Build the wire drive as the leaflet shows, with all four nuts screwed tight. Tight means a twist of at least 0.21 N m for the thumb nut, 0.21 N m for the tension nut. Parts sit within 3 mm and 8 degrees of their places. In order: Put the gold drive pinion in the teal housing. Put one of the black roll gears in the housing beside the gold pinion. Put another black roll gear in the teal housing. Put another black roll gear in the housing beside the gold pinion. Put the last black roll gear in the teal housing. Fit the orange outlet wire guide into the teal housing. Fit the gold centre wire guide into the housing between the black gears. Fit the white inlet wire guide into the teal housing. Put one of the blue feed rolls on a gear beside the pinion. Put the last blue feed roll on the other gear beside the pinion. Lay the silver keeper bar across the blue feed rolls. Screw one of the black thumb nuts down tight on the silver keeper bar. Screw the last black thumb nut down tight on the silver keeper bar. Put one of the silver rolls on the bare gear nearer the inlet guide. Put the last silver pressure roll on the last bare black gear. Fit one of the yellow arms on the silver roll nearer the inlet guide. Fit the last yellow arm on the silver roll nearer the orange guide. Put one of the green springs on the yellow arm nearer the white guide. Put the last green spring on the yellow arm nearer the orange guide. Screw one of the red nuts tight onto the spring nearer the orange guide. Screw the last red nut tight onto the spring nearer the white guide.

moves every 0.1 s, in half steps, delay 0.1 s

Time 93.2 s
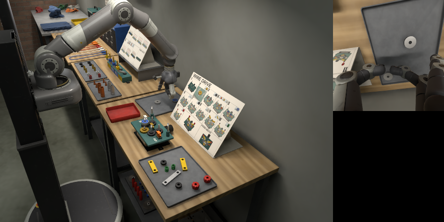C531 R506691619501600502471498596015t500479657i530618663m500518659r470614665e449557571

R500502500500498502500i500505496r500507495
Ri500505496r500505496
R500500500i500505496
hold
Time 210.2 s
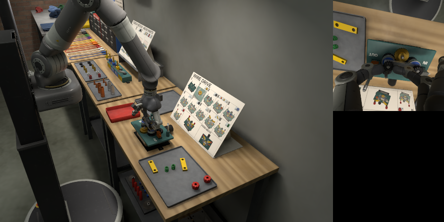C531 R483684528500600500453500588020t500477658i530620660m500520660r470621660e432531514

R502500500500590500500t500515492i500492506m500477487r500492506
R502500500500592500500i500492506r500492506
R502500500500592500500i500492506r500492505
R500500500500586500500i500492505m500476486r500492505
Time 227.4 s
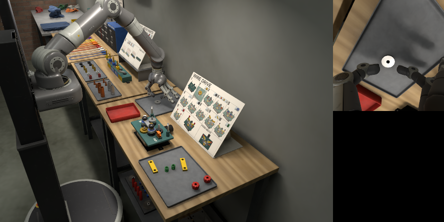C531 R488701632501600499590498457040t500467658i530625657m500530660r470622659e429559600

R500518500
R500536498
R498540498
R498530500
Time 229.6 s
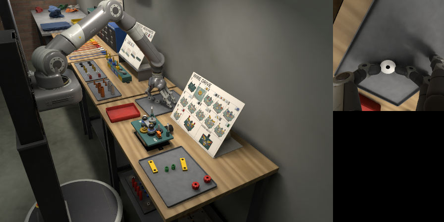C531 R488708632501600499590499457032t500470658i530606670m500525660r470609670e431562601

R485440449500510500500i500492504
R477428420500516500500i500494503r500496502
R475428398500520502500i500495502r500495503
R477436386500524502500
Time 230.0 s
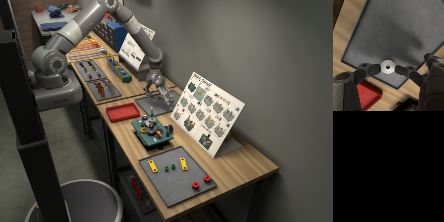C531 R484694618502600500586498449032t500470658i530598675m500525660r470605672e426546591

R484444381498526502500i500497501r500496502
R488448379498524502500
R494450375498524502500
R500450376500526502500r500498501
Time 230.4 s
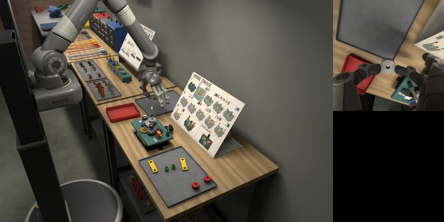C531 R481682592502600500575498434032t500470658i530595676m500525660r470600674e422532577

R508456374500528502500
R516464373498526502500
R524476371498526502500
R531488370498528502500
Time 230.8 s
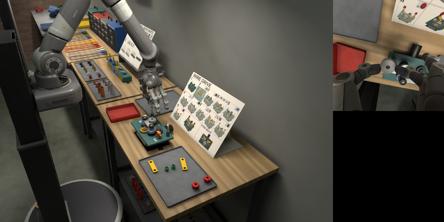C531 R483673565501600499560499420032t500470658i530594676m500525660r470599675e422526564

R536500374498526500500
R542514382498524500500
R536530408500520500500
R521544447500512500500
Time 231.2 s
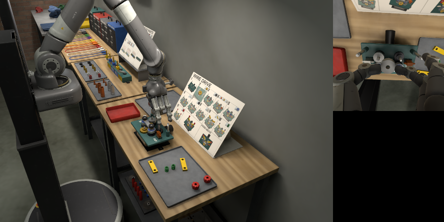C531 R491674538500600499543499410032t500470658i530594676m500525660r470599675e431530555

R509540479
R502518496
hold
R498498500
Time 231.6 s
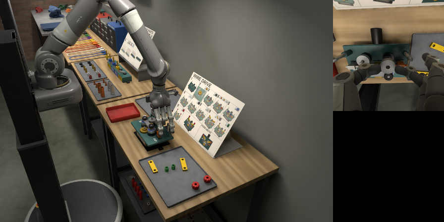C531 R493681533500600499540499408032t500470658i530594676m500525660r470599675e436534554

hold
R500502500
R500506498
R500510498
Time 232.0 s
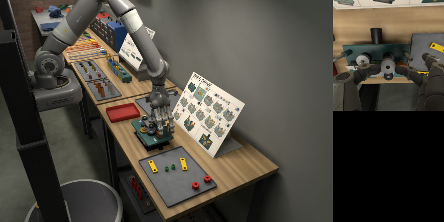C531 R493681533500600499540499409032t500470658i530594676m500525660r470599675e436534554

R500512498
R500516500
R500524500
R500530500
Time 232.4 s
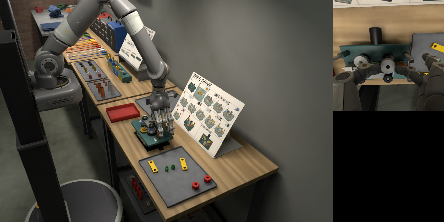C531 R493685533500600499540499408032t500470658i530594676m500525660r470599675e439536554

R500530500t500511495m500485494r500498500
R498522500
Rr500498501
R500500500r500498501
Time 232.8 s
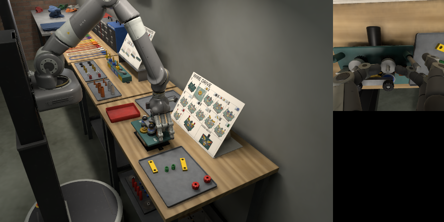C531 R493690533500600499540499408032t500470658i530594676m500525661r470597675e441539554

hold
hold
Rt500505498m500492497
R500498500t500500499m500499500r500501500
Rt500498500m500501500
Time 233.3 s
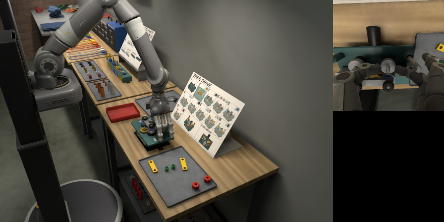C531 R493690533500600499540499409032t500470658i530594676m500525661r470595676e441539554

R500492500t500497500m500503500
R500474496500498500500t500496500m500504500
R501458484500492500500t500498500i500514493r500513493
R504458446500468500500t500499500i500520489m500502499r500517490
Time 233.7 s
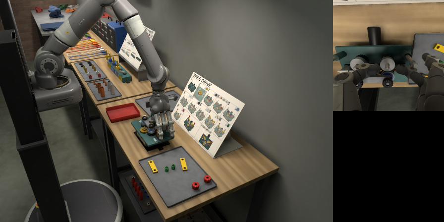C531 R493685532501600499543499410038t500467658i530597675m500529661r470599675e438536553

R510472406500442502500t500501500i500520488r500516490
R526500385502426502500i500516489r500514490
R541526386502420500500i500511491r500513490
R559546400500418500500i500508494r500510492
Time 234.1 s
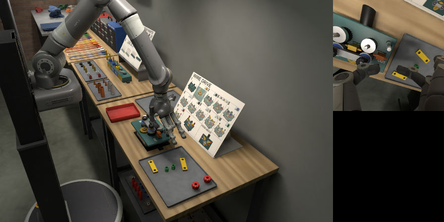C531 R498684509501600500582499443038t500468658i530620661m500529660r470619662e442537534

R572554412500420500500
R585556429500426498500
R590554444500432498500i500501499r500501499
R573548463500450498500
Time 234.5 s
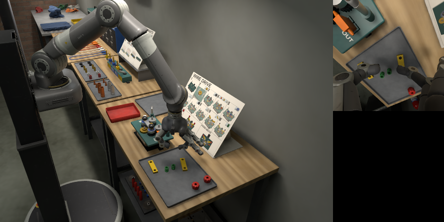C531 R516696493500600500600500498038t500468658i530624657m500530660r470624658e453554517

R547540481500470498500
R522522493498486498500
hold
hold
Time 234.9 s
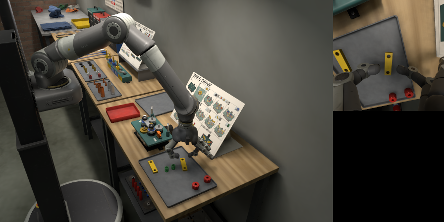C531 R522701490500600500599500512038t500468658i530625657m500530660r470624657e457562513

R500500502500500498500
hold
R500504500t500504500m500496500
R500518500t500502499i500499501m500497499
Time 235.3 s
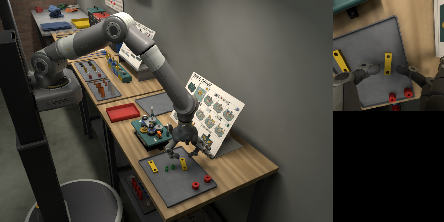C531 R522702490501600500599499513037t500469658i530625657m500529660r470624657e456562513

R498532500t500505498i500495505m500493497r500495504
R498536500t500499500i500499500m500499500r500501500
R500530500t500503499i500497502m500495499r500498502
R500518500t500501501i500503497m500500502r500503498
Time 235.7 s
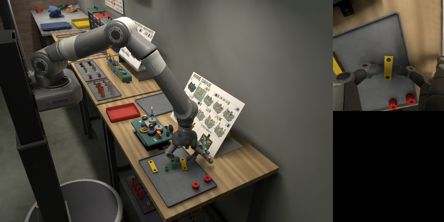C531 R522709490501600500599499512030t500471657i530622659m500524659r470623658e459567512

Rt500502500i500502499m500497500r500501500
Rt500505498i500496503m500492497r500496503
Rt500501501i500501499m500501501r500501499
Rt500503501m500498502
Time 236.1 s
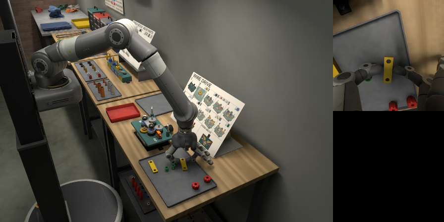C531 R522709490501600500599499512021t500475657i530621660m500519658r470621660e459567512

Rt500503501m500498502
Rt500505500r500501499
Rt500505500m500495500
Rt500505500m500495500
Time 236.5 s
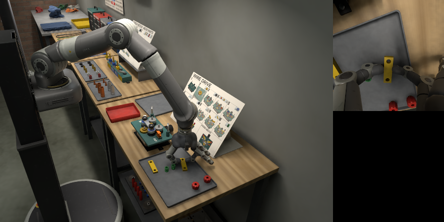C531 R522709490501600500599499512016t500478658i530625657m500517660r470624657e459567512

Rm500495500
Rt500501499i500500501m500497499
Rt500504497i500495505m500491495r500495505
Rt500508495i500493506m500486492r500493506
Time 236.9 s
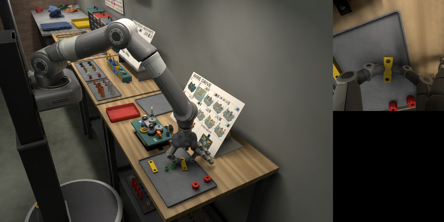C531 R522709490501600500599499512014t500479658i530625657m500516661r470624658e459567512

Rt500509494i500491508m500485491r500493506
Rt500510495i500492507m500483491r500492506
R500498502i500492506r500492506
R500496502i500492505r500492506
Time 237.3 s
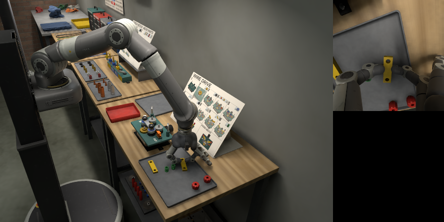C531 R522709490501600500599499512014t500479659i530614666m500516661r470614666e459567512

R500492500t500511494r500492505
R500486500i500499500m500484491r500492505
R496468504
R485448511r500493504
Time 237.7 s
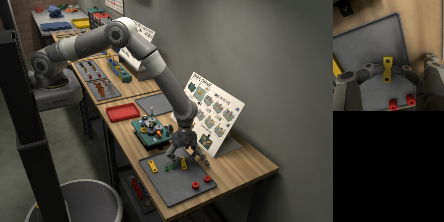C531 R522706490501600500599499512014t500479659i530602674m500516660r470605672e457564513

R458434533500502500500
R432432556
R421434571500502500500
R421438579500504502500r500498501
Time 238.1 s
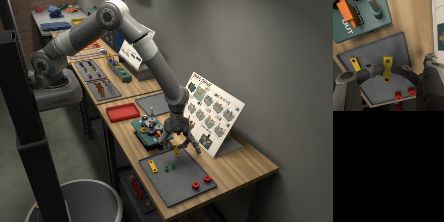C531 R509691501502600500599498511014t500479659i530602674m500516660r470600674e448546520

R426440583
R432440590500502502500
R437450600
R443462609502502502500
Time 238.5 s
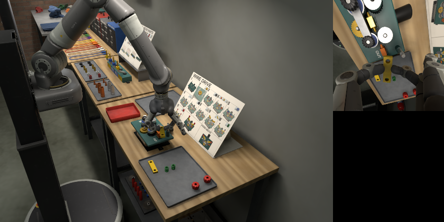C531 R494679521502600500600498509014t500479659i530602674m500516660r470599675e434530532

R452474615502504504500
R460480618
R468486620500502502500
R476488615
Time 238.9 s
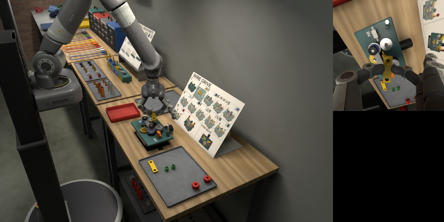C531 R486674543501600500600499507014t500479659i530602674m500516660r470599675e428525542

R486496591500502502500
R494506562
R498506532
R499502510502500500500
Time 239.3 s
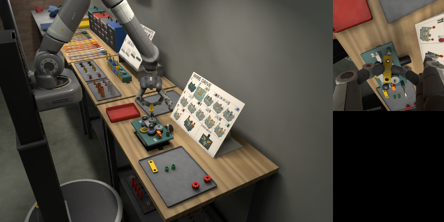C531 R483674561501600499600499506014t500479659i530602674m500516660r470599675e425525553

R500498500
hold
hold
hold
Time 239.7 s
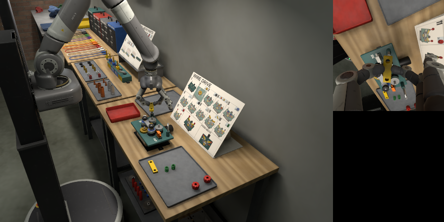C531 R483674561501600500600499506014t500479659i530602674m500516660r470599675e425525552

R502504500500500502500
R504510500500500504500
R504512500
R502514500
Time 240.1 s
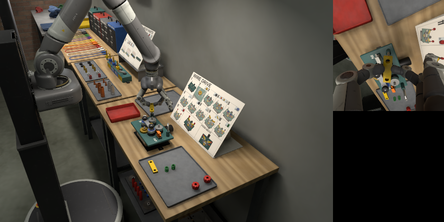C531 R483676561499600500600501506014t500479659i530602674m500516660r470599675e427526553

R500522498
R500528498
R500518500
hold
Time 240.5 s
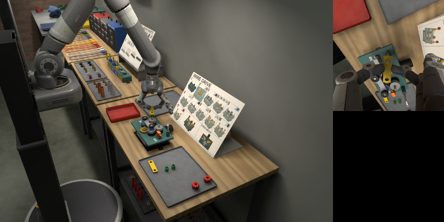C531 R484680561499600500600501506014t500479659i530602674m500516660r470599675e430529553

R498498500
hold
R502504500
R500516500
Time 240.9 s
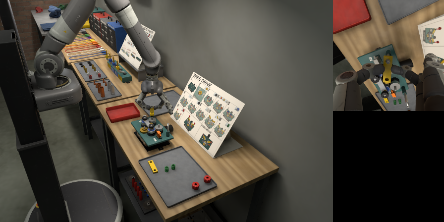C531 R483681561499600500600501506014t500479659i530602674m500516660r470599675e430529553

R500528500
R500534500
R500530500
R498516500
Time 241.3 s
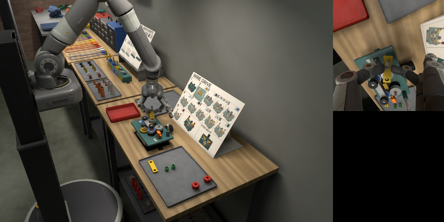C531 R483687561499600500600501506014t500479659i530602674m500516660r470599675e435533554

R500504500
hold
hold
Rt500509495i500505497m500488494r500499500
R500498500t500503498i500502499m500496498
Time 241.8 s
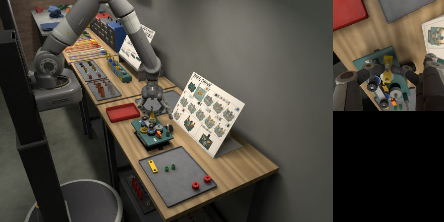C531 R483688561499600500600501506014t500479659i530602674m500516661r470598675e435533554

Rt500499500i500501500m500501500r500501500
R498494498500502500500t500498500m500502500r500501500
R499482488500512500500t500496500m500504500
R502468474500526500500t500495500m500506500r500501499
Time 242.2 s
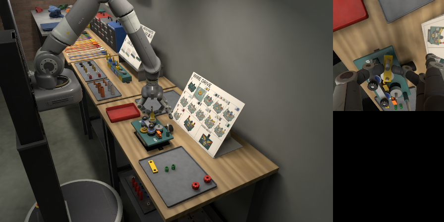C531 R483686560499600500600501502017t500477659i530602674m500518661r470599675e434532554

R503460452500550500500t500495500i500511493m500507500r500513492
R502460432500570498500t500497499i500516489r500515490
R503468422500580498500i500515489r500516489
R503478418498584500500i500511491r500514489
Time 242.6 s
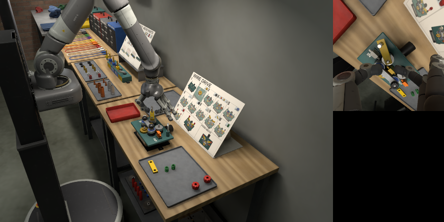C531 R484678546500600500589500455028t500473658i530616664m500524661r470613666e428527550

R505494418498584500500i500505496r500506496
R503508418498586500500i500505496r500507494
R503514416498586500500i500505496m500500499
R503514418498584498500i500505496r500504497
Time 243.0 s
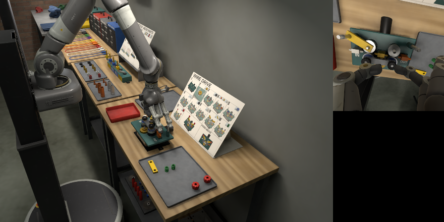C531 R485678528500600499542499409028t500473658i530621660m500524660r470622659e431529549

R503514418496584498500
R503518418496584500500t500501500
R505526418498584500500i500502498
R505534416498584500500
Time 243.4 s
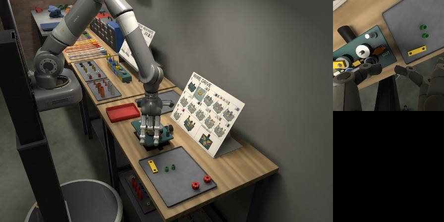C531 R486682510499600498478498403028t500473658i530623659m500524660r470625657e439535548

R503544416496584502500
R503550418496584502500
R503554420498582500500e554564473
R503552424498576500500e548564469
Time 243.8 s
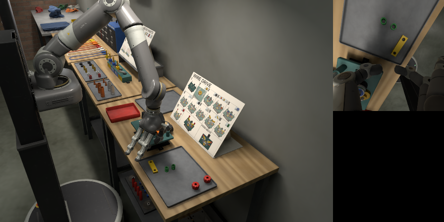C531 R487693492496600498423496436028t500473658i530623659m500524660r470624657e451549545

R502546442498558500500
R502538464498536500500
R501522484498518498500
hold
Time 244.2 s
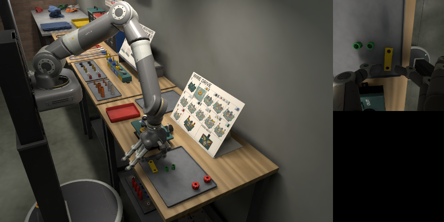C531 R487701483495600499407495464028t500474658i530623659m500524660r470624657e457559541

R498500500
hold
R500502500
R500518500
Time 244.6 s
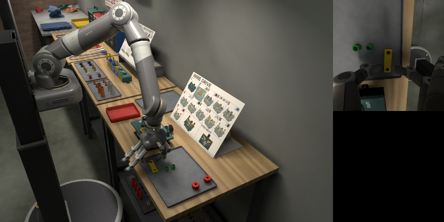C531 R487702483496600498407495464028t500474658i530623659m500524660r470624657e457558541

R500534500
R500536500
R500530500
R498516500500500500500
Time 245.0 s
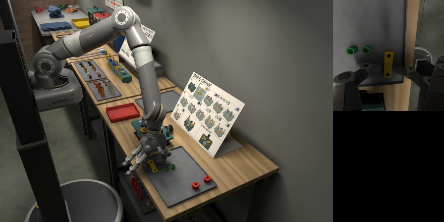C531 R487709483495600498407495464028t500474658i530623659m500524660r470624657e460563539

R500504500
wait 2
Rt500504500i500502498m500496500
Rt500505500m500495500
hold
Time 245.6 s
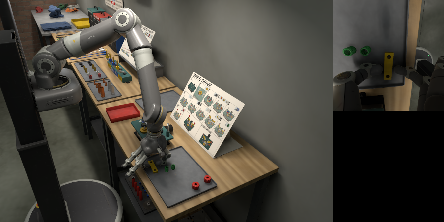C531 R487709483495600498407495464024t500475658i530622659m500523660r470624657e460564539

Rt500503500m500495500
Rt500503500m500495500
Rt500503500m500495500
Rt500503500m500495500
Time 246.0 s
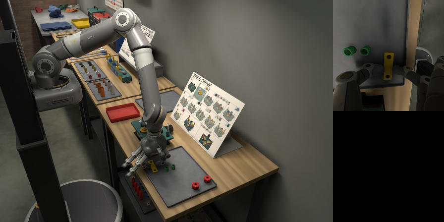C531 R487709483496600498407495464015t500479658i530622660m500517660r470624657e460564539

Rt500501499m500497498
Rt500504497i500499500m500492495r500497503
Rt500508495i500496504m500486492r500493506
Ri500493506m500485492r500491508
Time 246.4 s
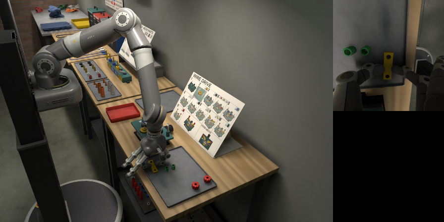C531 R487709483496600498407495464014t500479658i530618663m500517660r470622660e460564539

R500498500t500510495i500493505m500484492r500492506
R500496500i500493505r500492506
R500492500i500493505r500494505
R500488502i500493505m500484491
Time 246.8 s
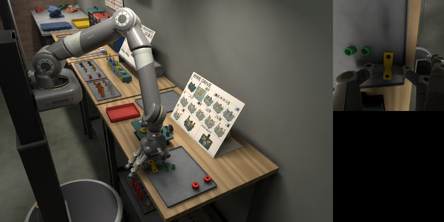C531 R487709483496600498407495464014t500479658i530611668m500516660r470609670e460563539

R503474512500496500500
R506458526500492500500i500498501r500498501
R511440549500484500500i500501499r500496502
R517430571500476498500r500495503
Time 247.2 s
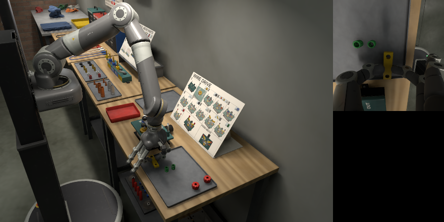C531 R488700488496600498410496457014t500479658i530604673m500516660r470607671e456556545

R519424581502472498500r500495503
R521424584502472500500r500495503
R522426586502470500500
R522432588502470500500
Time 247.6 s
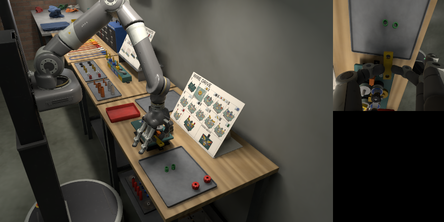C531 R493683507498600498421498439014t500479658i530603673m500516660r470601674e444543556

R522444592502470500500
R522458590502470500500
R519478573502474500500
R513494551502482500500
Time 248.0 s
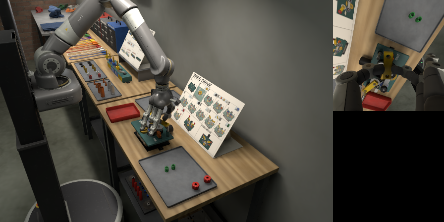C531 R497674526499600499436498423014t500479658i530603673m500516660r470600674e436537564

R506500526
R503500508502498500500
hold
hold
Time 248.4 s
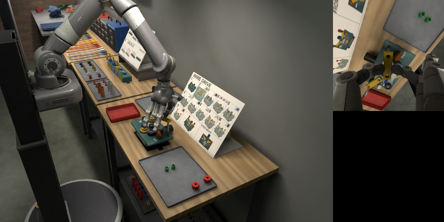C531 R498674529499600499439499420014t500479658i530603673m500516660r470600674e436537565

R498504500
R498510498
R498512498
R500514498
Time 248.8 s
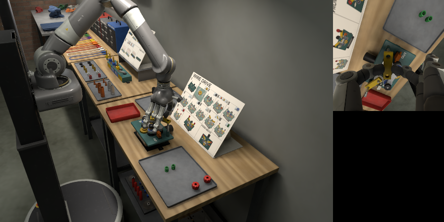C531 R498675529499600500439499421014t500479658i530603673m500516660r470600674e437538564

R500522500
R500528500
R500518500
hold
